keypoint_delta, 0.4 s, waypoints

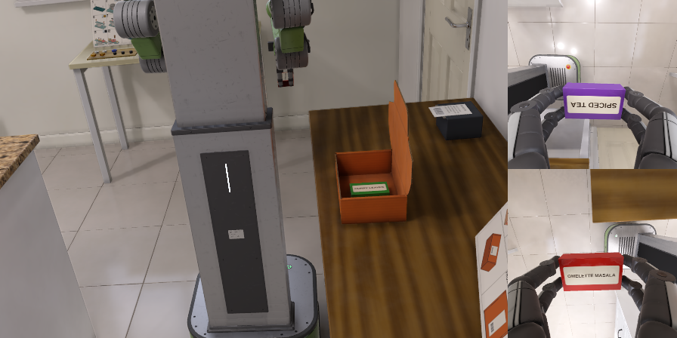R 39 716 1933, 0 100 0, -7 0 -100, 85, tips 19 -52 147, 18 49 147, -18 49 147, -18 -51 147. L -290 714 1955, 0 100 0, 6 0 100, 80, tips 19 50 147, 18 -46 147, -18 -46 146, -18 49 146. Base. Camera 849, -5 49 87, 99 11 0

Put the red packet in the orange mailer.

R500499498500500485501501515t500506500i500487500m500487500r500517500 L500499498500500485501500515t500495500i500511500m500513499r500484499 B472517414
